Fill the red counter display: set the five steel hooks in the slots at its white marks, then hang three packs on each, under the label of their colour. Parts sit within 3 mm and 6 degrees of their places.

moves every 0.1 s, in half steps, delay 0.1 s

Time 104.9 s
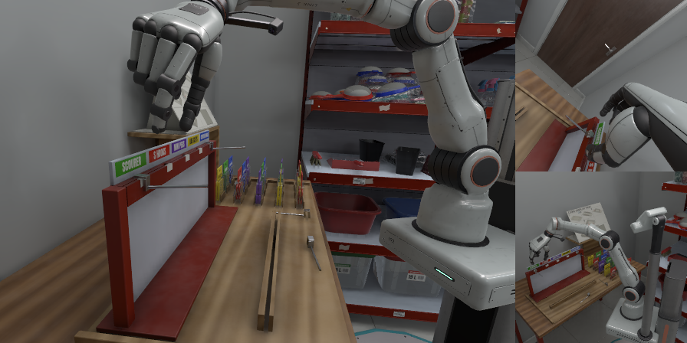C514 R471508361474596496487493401048t522519677i522614678m509562606r486557594l469555584e588458414

R501460502e498462501
R501460502e498460501
R503458501e498460501
R503458501e500460500
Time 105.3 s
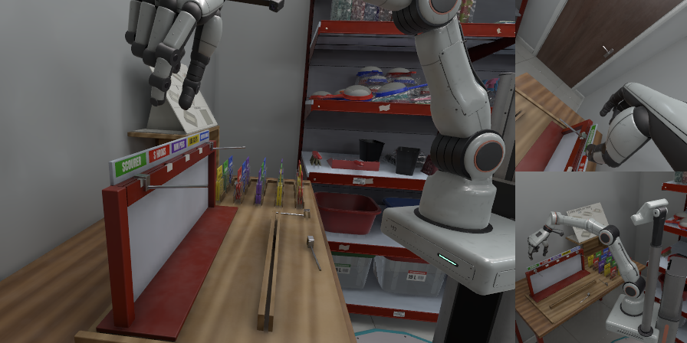C514 R471500361474596496487493401048t522519677i522614678m509562606r486557594l469555584e588450414

R503458501e498460501
R501458502e498460501
R501458502e498460501
R503458501e500458500
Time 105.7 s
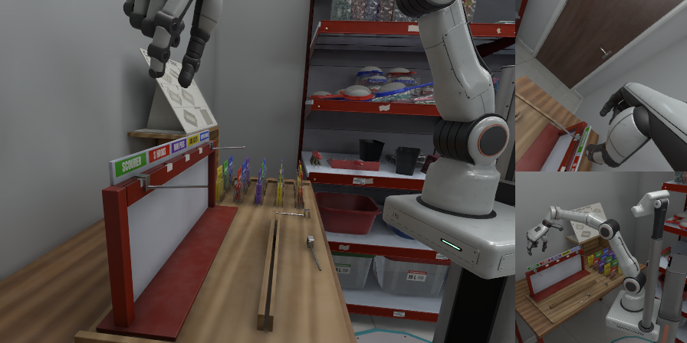C514 R471491361474596496487493401048t522519677i522614678m509562606r486557594l469555584e588441414

R503456501e500458500
R503456501e500460500
R503462501e500460500
R503474501e500462500
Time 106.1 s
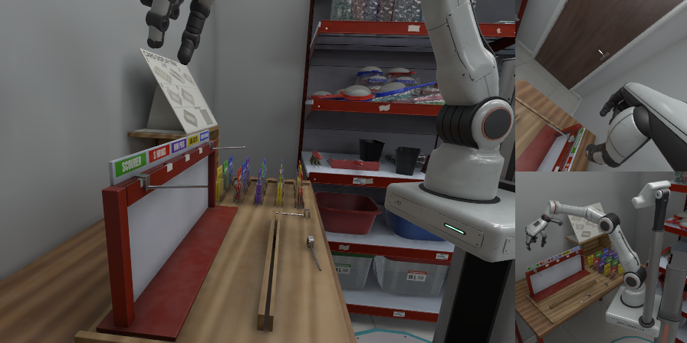C514 R471482360474596496487493401048t522519677i522614678m509562606r486557594l469555584e588431414

R503488501e500478500
hold
hold
hold
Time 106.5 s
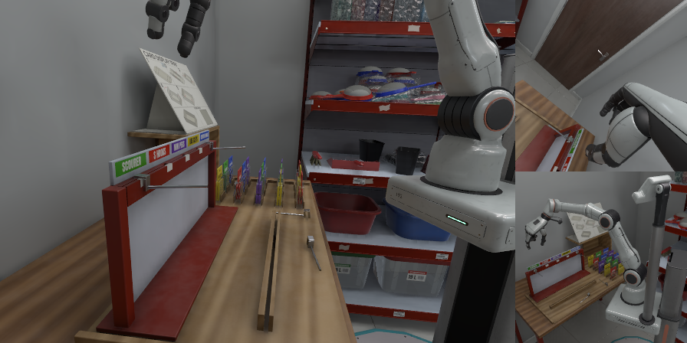C514 R471481360474596496487493401048t522519677i522614678m509562606r486557594l469555584e588429414

hold
hold
B498498493
B495495479
B491490463
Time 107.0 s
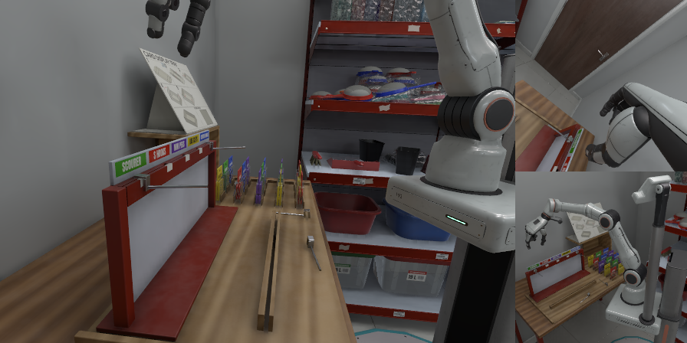C514 R470481363474596497485493401048t522519677i522614678m509562606r486557594l469555584e588429416

B487487450
B485484440
B483483434
B483483433
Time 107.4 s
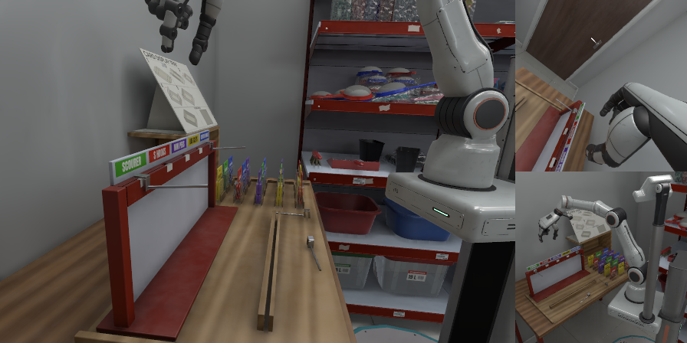C514 R467481400474596501470493405048t522519677i522614678m509562606r486557594l469555584e592429435

B484485437
B487487447
B490490459
B494494475
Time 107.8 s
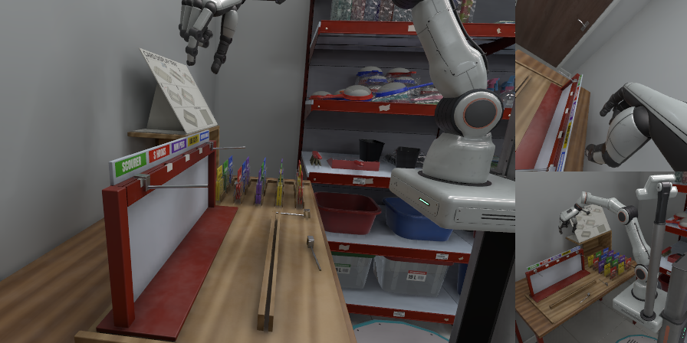C514 R470481441474596505453492412048t522519677i522614678m509562605r486557594l469555584e598429451

hold
hold
R504496496500504500500t500504500i500499500 B500500500
R510494496501510501500
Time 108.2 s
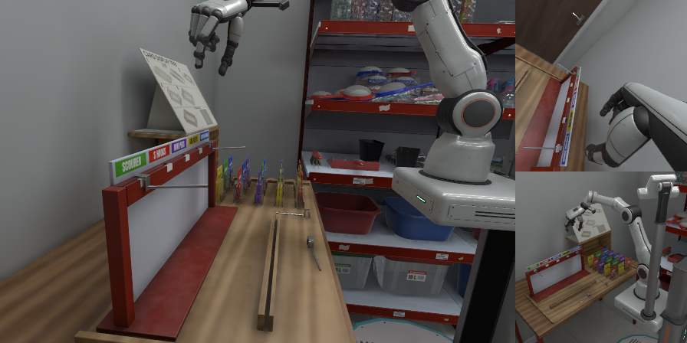C514 R471481447475597506450492414047t522520677i522614678m509562606r486557594l469555584e600428452

R526502490503520503500t500507500i500495500m500500499r500500499l501500499
R539520478504530502500t500502500i500498500m499500500r500501500l501500500
R551542470504536502500t500502500i500498500
R560560465505538503500t500499500i500499500r500500501
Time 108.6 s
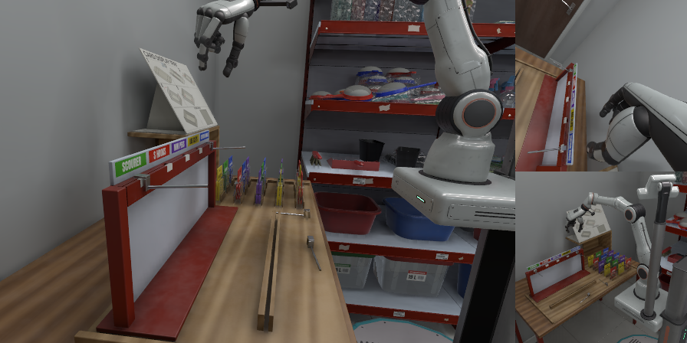C514 R477484444475596512436493424041t521525677i522611678m509562605r486557593l470555584e614422447

R563566465505538503500
R560568468505536503500
R553562472507532502500
R547556474506528500500
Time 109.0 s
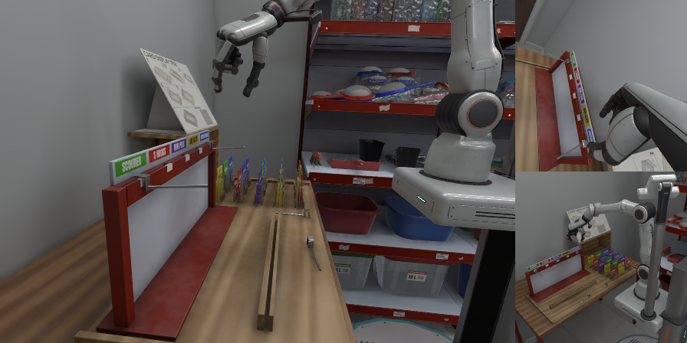C514 R489499437479595521417494445041t522524677i522610678m508562605r486557594l470555584e630418443

R541548477504524502500
R538544479503522500500
R534542481503522500500
R532542482504522499500
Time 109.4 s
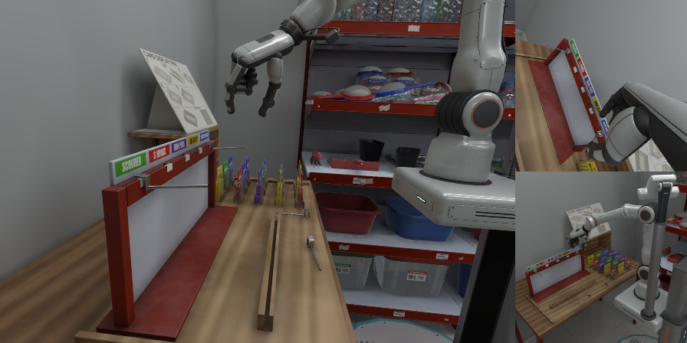C514 R498510433483595527408494462041t522524677i522610678m508562605r486557594l470555584e635417442

R534544481504522499500
R534544481503522500500
R535544482503522500500
R538550482504524499500
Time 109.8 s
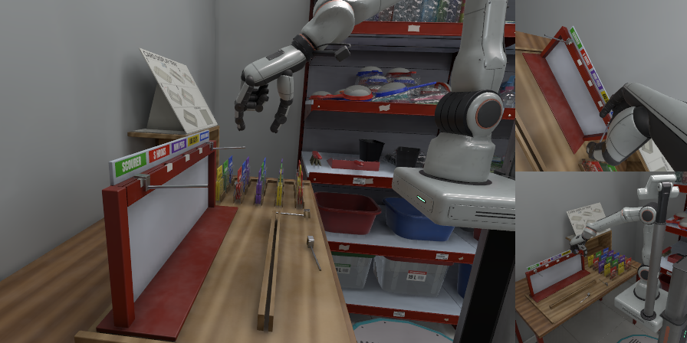C514 R505520428488594531403495478041t522524677i522610678m508562605r486557594l470555584e635417441

R547566474504526499500
R556580469504524499500
R561586469503516500500
R564588470
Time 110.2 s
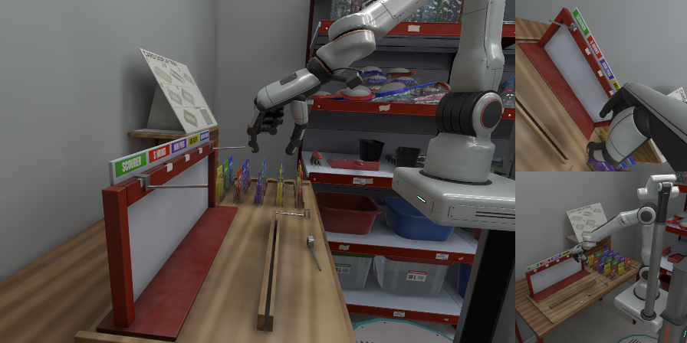C514 R516535422494593536400496496041t522524677i522610678m508562605r486557594l470555584e631418438

R564588470500502500500
R561588469
R560590471
R555590475
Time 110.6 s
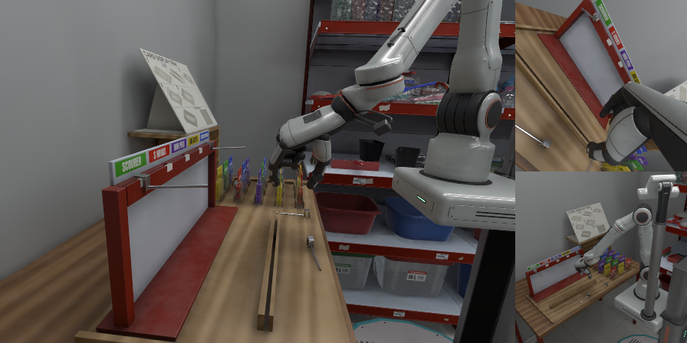C514 R530555415494593536400495497041t522524677i522610678m508562605r486557594l470555584e624420431

R545584478
R535572485
R520550493
R510528499
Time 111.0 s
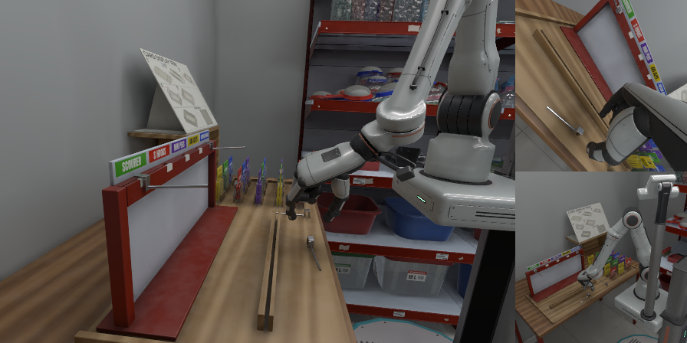C514 R539573411495593536400495497041t522524677i522610678m508562605r486557594l470555584e615424422

R504510502
hold
R500498503
hold
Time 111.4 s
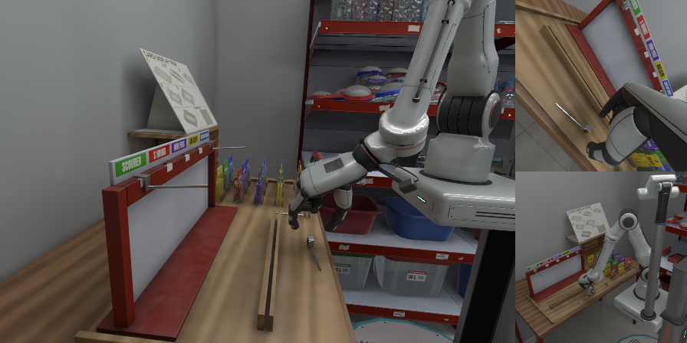C514 R539575410495593536400495497041t522524677i522610678m508562605r486557594l470555584e614424421

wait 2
R500498503
R500500503
R500500503
hold
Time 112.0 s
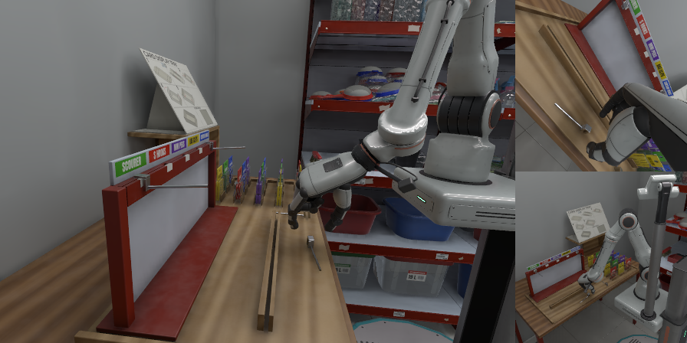C514 R539576411495593536400496497041t522524677i522610678m508562605r486557594l470555584e614424421

hold
R501504499t500504500i500496500
R502510496t500510500i500491500
R500518494500498500500t500513500i500488500
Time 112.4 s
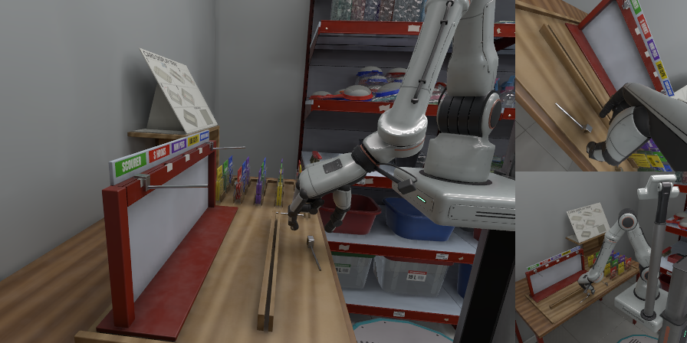C514 R539577410495593536400496497036t522527677i522607678m508562605r486557594l470555584e612425420

R500522497t500512500i500487500
R501522499t500501499i500497499
R501520499t500505499i500493499m501500498r500500497l500500498
R501516501t500503500i499496500m501500500r499500500l500500501
